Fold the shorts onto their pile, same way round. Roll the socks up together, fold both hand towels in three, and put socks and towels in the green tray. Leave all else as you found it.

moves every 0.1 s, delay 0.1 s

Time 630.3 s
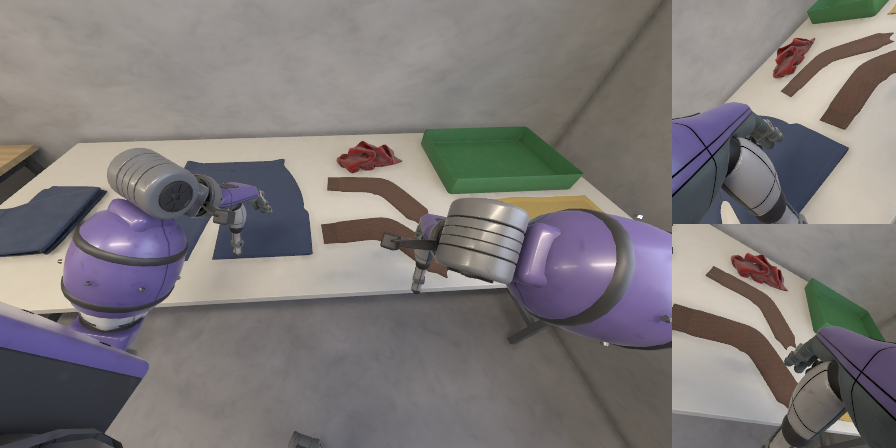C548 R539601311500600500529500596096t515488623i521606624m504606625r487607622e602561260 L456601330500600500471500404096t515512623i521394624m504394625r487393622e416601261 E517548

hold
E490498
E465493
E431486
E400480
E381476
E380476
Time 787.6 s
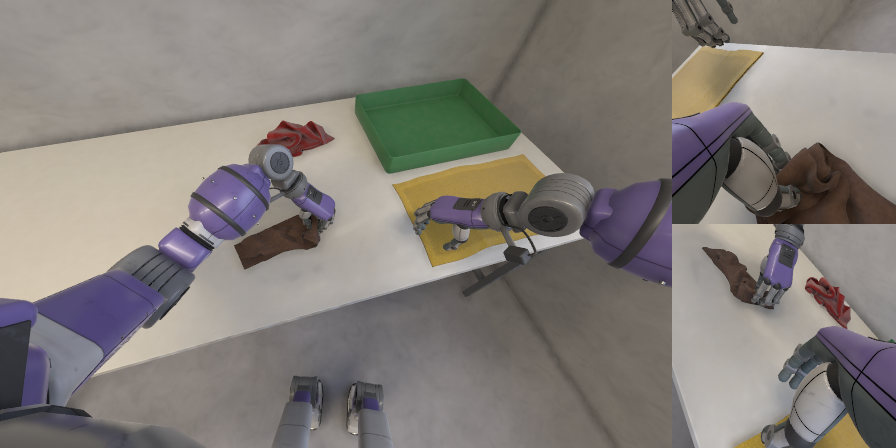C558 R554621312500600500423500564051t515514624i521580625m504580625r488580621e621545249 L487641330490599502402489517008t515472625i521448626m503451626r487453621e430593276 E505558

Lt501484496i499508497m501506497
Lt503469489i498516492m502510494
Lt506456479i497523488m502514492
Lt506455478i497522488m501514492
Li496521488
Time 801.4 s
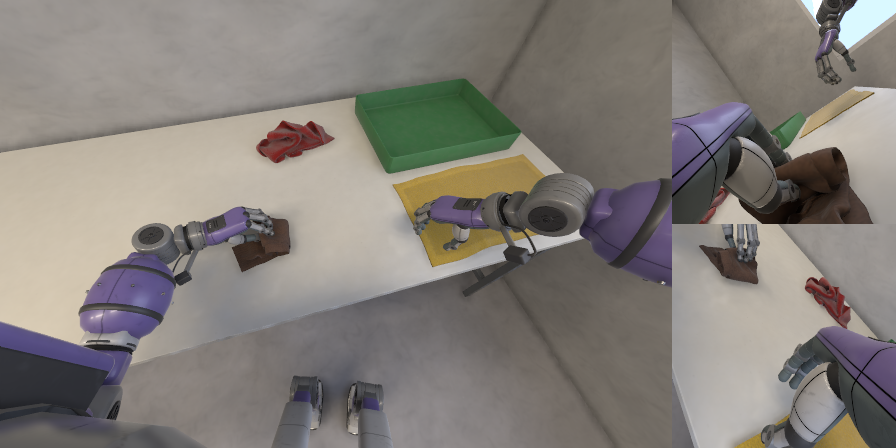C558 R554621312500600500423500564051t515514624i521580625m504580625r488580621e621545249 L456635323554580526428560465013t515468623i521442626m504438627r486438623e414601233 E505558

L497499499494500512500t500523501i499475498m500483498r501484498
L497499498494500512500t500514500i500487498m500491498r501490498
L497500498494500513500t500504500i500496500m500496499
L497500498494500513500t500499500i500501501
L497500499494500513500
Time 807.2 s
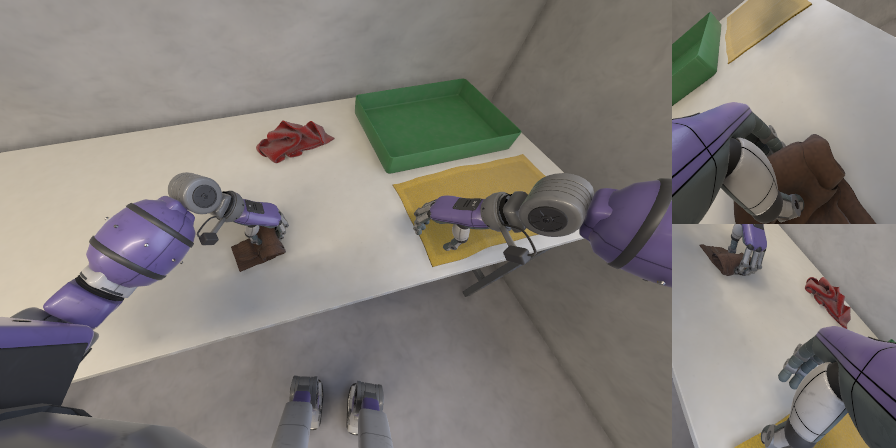C558 R554621312500600500423500564051t515514624i521580625m504580625r488580621e621545249 L457641322490599497408489462031t515479624i521433626m504433625r487433621e404591252 E505558

Li500508499m500506500r500504500
Lt500494500i500508499m500506500r500504500
Lt501494500i500508499m500506499r500504500
Lt501498499i500507499m500507499r500504500
Lt501499499i500507499m500507499r500504500
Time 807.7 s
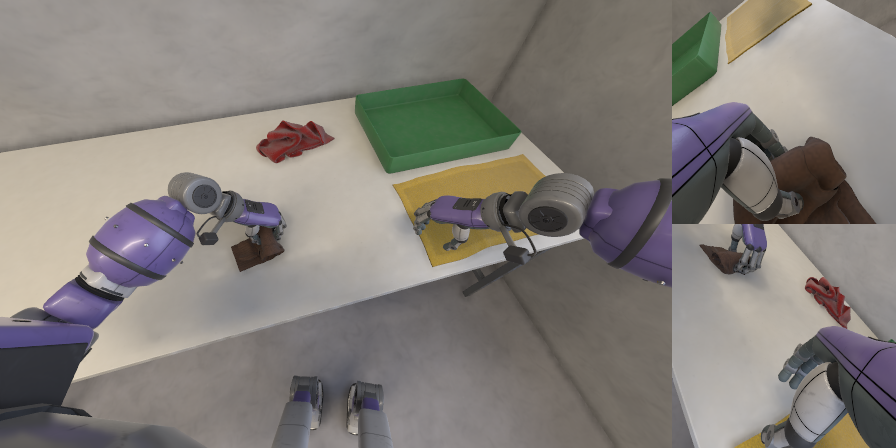C558 R554621312500600500423500564051t515514624i521580625m504580625r488580621e621545249 L457641322490599497408489462023t514478625i521441626m504439626r487439621e404591252 E505558

Li500508499r500504500
Lt500497500m500506499r500504500
Li500507499m500506499r500504500
Lt500496500i500507498m500506499r500505500
Li500507498m500507499r500505500
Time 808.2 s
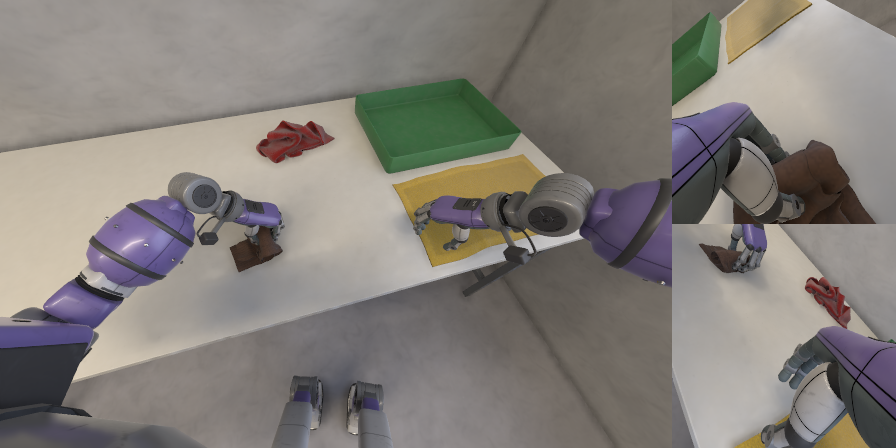C558 R554621312500600500423500564051t515514624i521580625m504580625r488580621e621545249 L457641322490599497408489462020t515482625i521447626m504446626r487445621e404591252 E505558

Li500503499m500507499r500505500
Lt501481497i499508497m501504498r500506500
Lt503465490i498517492m501508494
Lt505452481i497525487m502512492
Lt505454480i497526486m501513492
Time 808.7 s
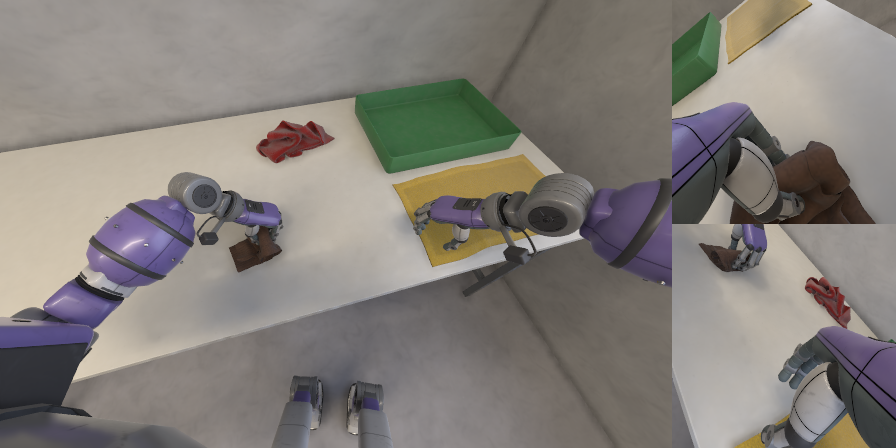C558 R554621312500600500423500564051t515514624i521580625m504580625r488580621e621545249 L457641322490599497408489462012t515477624i520450625m503450625r487452622e404591252 E505558

hold
Lt505455480m503513493
Lm500514493
Lt505455480m499515493
L499502499500500498500
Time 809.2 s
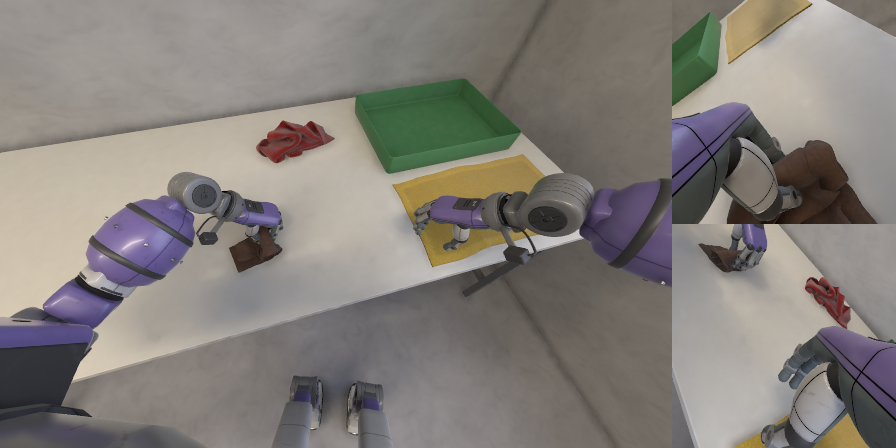C558 R554621312500600500423500564051t515514624i521580625m504580625r488580621e621545249 L457641322490599497408489462010t515475624i521450626m505450625r487452622e404591252 E505558

L498500499501499495500t505454479m501516492
L497498498503499492500
L496496497505499489500i496527485
L493495497506498486500
L492494496506498485500
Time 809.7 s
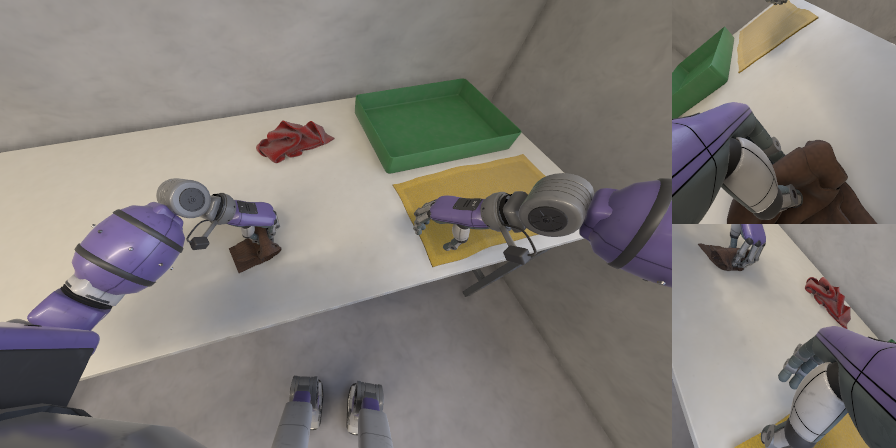C558 R554621312500600500423500564051t515514624i521580625m504580625r488580621e621545248 L456639321503600502408504461009t515474624i521450626m504450627r487452622e401590245 E505558

L491494495506498484500
L490494495506497485500
L488495494507497485500
L486495493507497485500
L485497492507497484500t505455479
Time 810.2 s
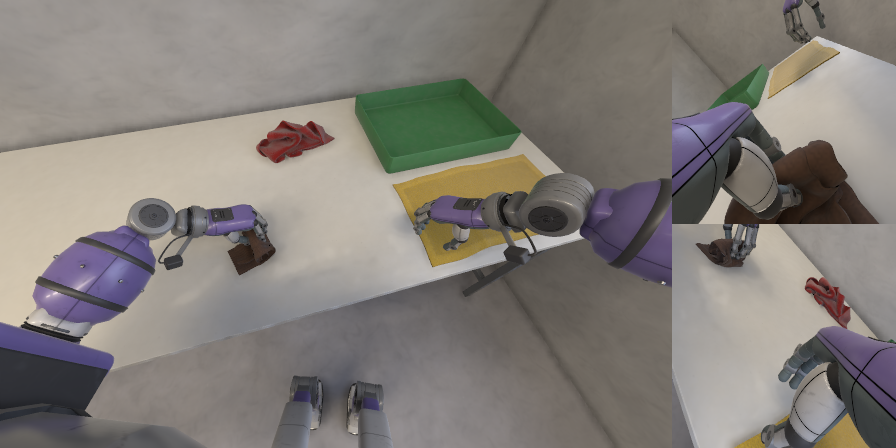C558 R554621312500600500423500564051t515514624i521580625m504580625r488580621e621545248 L452636319527595513414530459009t515474624i522449626m504450627r487452622e400590235 E505558

L485499492507498485500
L485501492508498485500
L485501492508498485500
L486502492507498486500
L486503492507498487500
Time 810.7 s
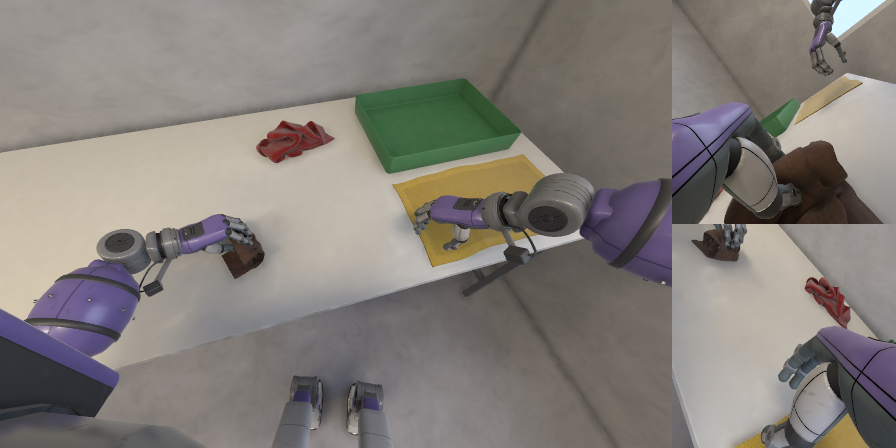C558 R554621312500600500423500564051t515514624i521580625m504580625r488580621e621545248 L445634315552581528428559462008t516473624i522449626m504450627r487452622e406595225 E505558

L488504493506499489500
L491504495505499491500
L495502497503500495500
L498501499501500498500
hold
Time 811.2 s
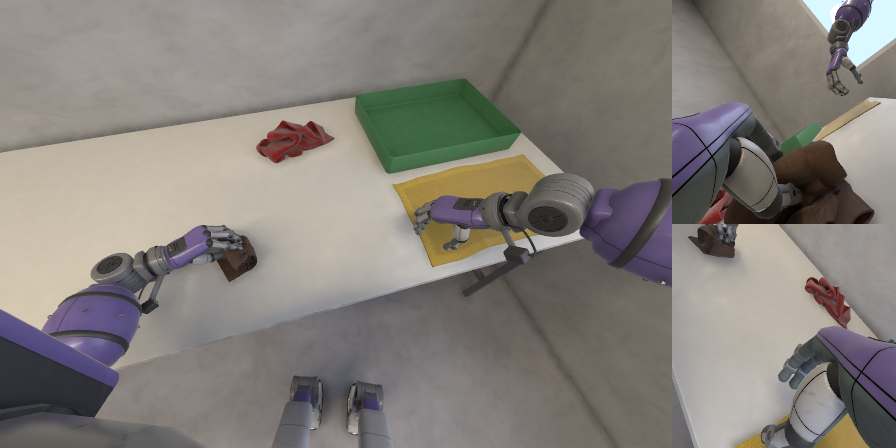C558 R554621312500600500423500564051t515514624i521580625m504580625r488580621e621545248 L440635312565567536441574468008t516473624i522449626m504450627r487452622e411598224 E505558

hold
hold
hold
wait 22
L498499499498500503500t505457481i496527486m502516491r501501499
L497498498496500506500t503468488i498515493m501505495r500493501
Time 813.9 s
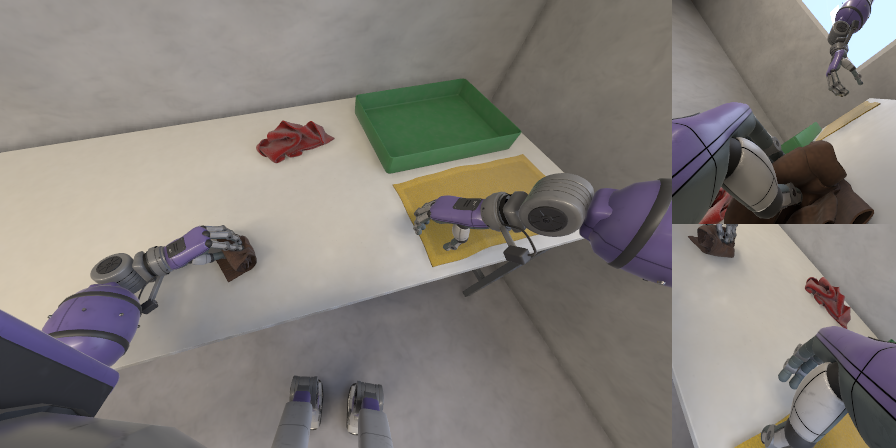C558 R554621312500600500423500564051t515514624i521580625m504580625r488580621e621545248 L439635312563569536440573467008t516473624i522449626m504450627r487452622e410598224 E505558

L496498497496500507500t500494498i500488501m500481501r499479501
L496498497496500507500t499514501i499471501m501470499r499472500
L495498498496500508500t499519500i496473499m500476498r500471499
L496499498496500508500t499522500i496476496m501482496r501483498
L496499498496500508500t500510499i498490497m500493498
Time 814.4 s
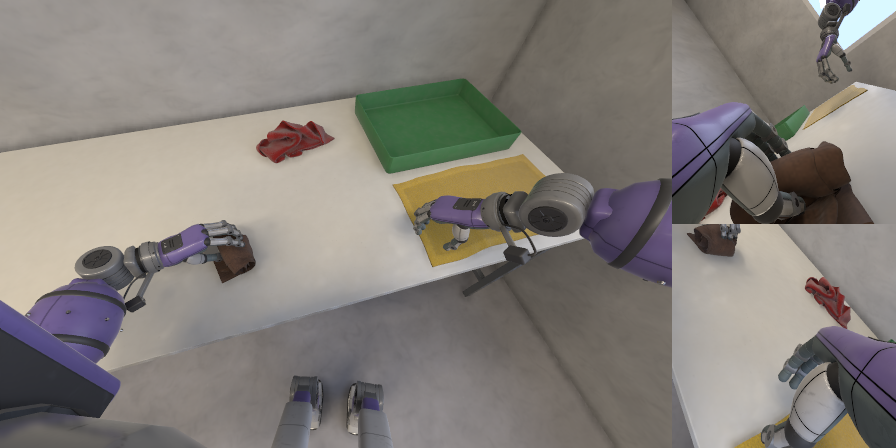C558 R554621312500600500423500564051t515514624i521580625m504580625r488580621e621545249 L437635311553580530430561462052t515488624i522420626m504420625r487418622e405594221 E505558

L496499497496500508500t500501500i499497500m500497500r501499499
L496499498495500508500
L496500498495500508500
L496500498495500508500
L496500498496500508500i500501500
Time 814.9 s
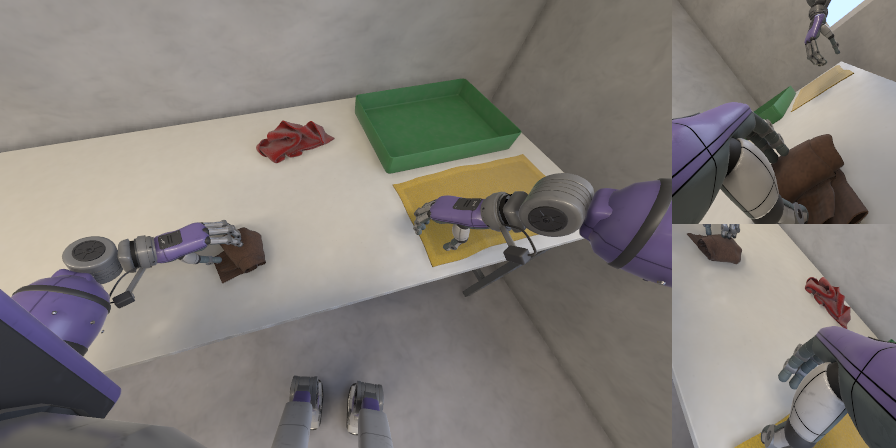C558 R554621312500600500423500564051t515514624i521580625m504580625r488580621e621545248 L434635310542588523423548457057t515489624i521417626m504417625r487417621e400590220 E505558

L496500497496500508500
L495500497496500508500
L493501496496500507500
L491501496496500507500
L486502493496500506500
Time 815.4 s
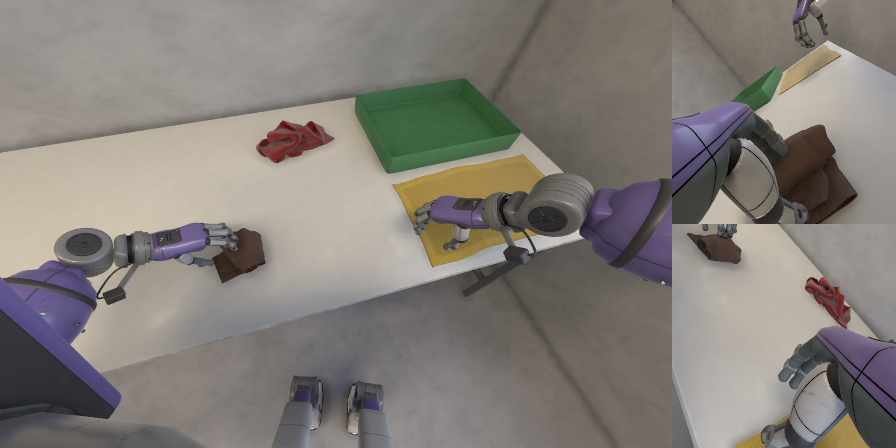C558 R554621312500600500423500564051t515514624i521580625m504580625r488580621e621545249 L430635307528595515417532454056t515489624i521418626m504417625r487417621e394583220 E505558

L483503490497500506500
L488503493
hold
hold
hold
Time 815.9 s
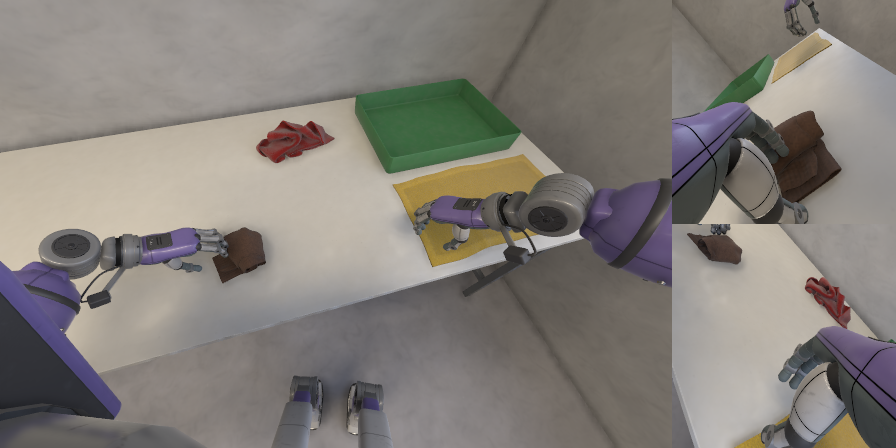C558 R554621312500600500423500564051t515514624i521580625m504580625r488580621e621545249 L425636305523597513416526453056t515489624i521418626m504417625r487417621e392581219 E505558

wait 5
L500495500498500503500
L500489500497500506500
L500483500495500509500
L502481500493500511500e481474511
L505481502493500513500
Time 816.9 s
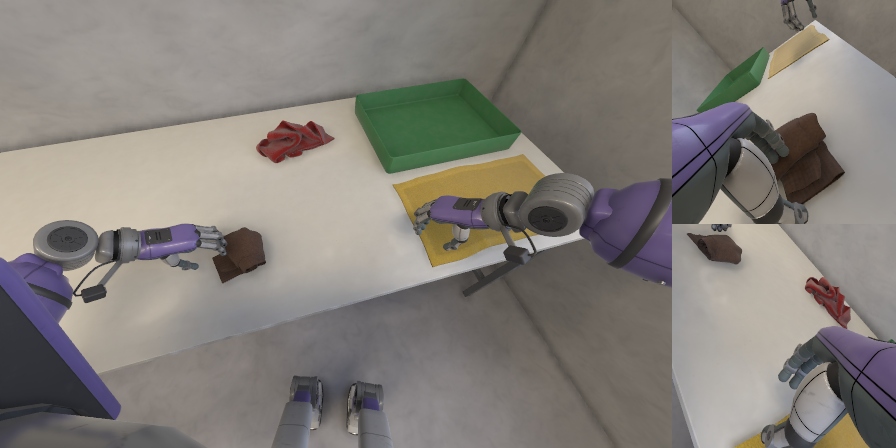C558 R554621312500600500423500564051t515514624i521580625m504580625r488580621e621545249 L425631305513599507414515452056t515489624i521418626m504417625r487417621e386573222 E505558

L509482505493500513500
L515484509493500513500
L519487511493500512500
L518491509494500510500
L514494507496500507500
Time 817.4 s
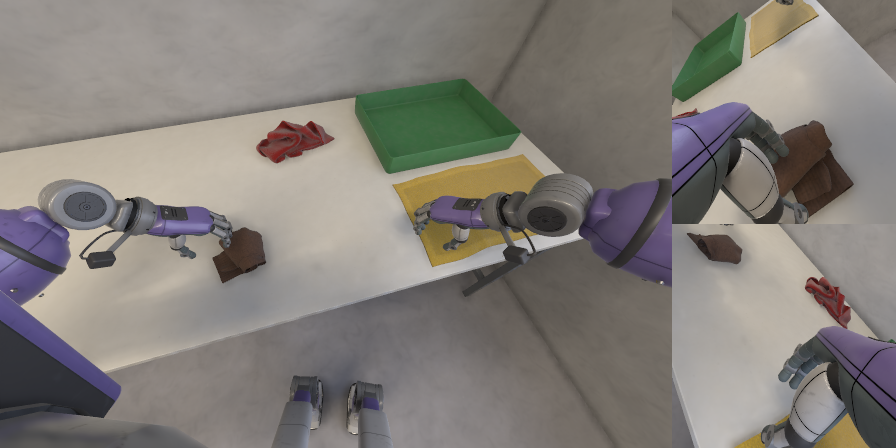C558 R554621313500600500423500564051t515514624i521580625m504580625r488580621e621545249 L430624307491600495413490452056t515489624i521418626m504417625r487417621e381565234 E505558

L507497504
hold
L500500500500500500500
hold
hold
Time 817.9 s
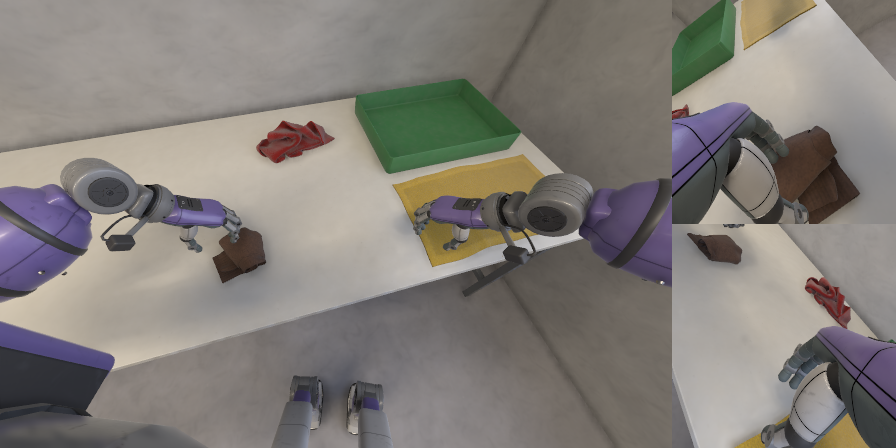C558 R554621313500600500423500564051t515514624i521580625m504580625r488580621e621545249 L433622309484598492414482452056t515489624i521418626m504417625r487417621e382566241 E505558

L508500503499500502500
L517501506497500505500
L527502509495501509500
L531504511494502511500
L532505512493502512500
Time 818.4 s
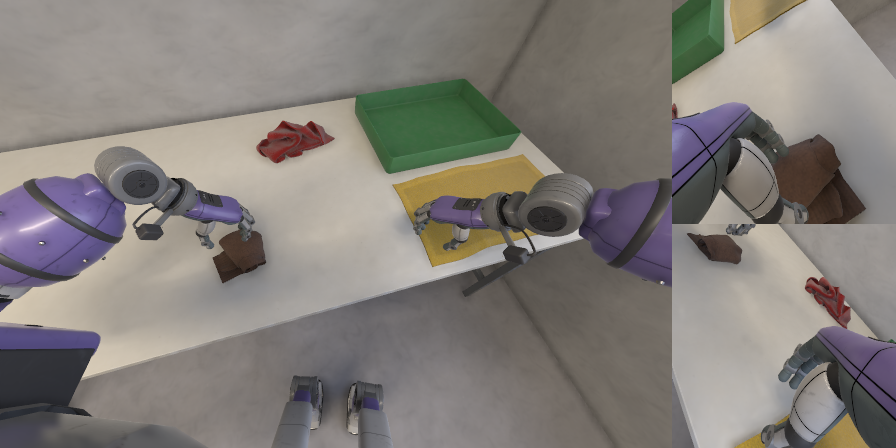C558 R554621313500600500423500564051t515514624i521580625m504580625r488580621e621545249 L441623312475596487416472454056t515489624i521418626m504417625r487417621e387572248 E505558

L528507510494501512500
L523508507495501511500
L517510505495501510500
L510511504495501509500
L506513502496500509500
